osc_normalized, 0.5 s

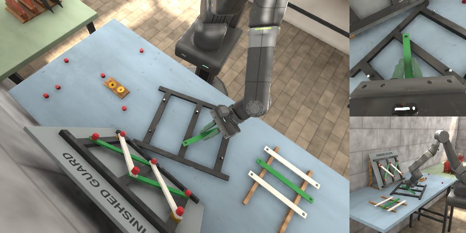R 526 219 893, 55 -38 -74, -57 -82 0, 18. Camera 794 208 1564, -37 -17 -91, -52 85 5

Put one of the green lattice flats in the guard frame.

[0.001, 0.000, -0.101, 0.000, 0.000, 0.000, 1.00]
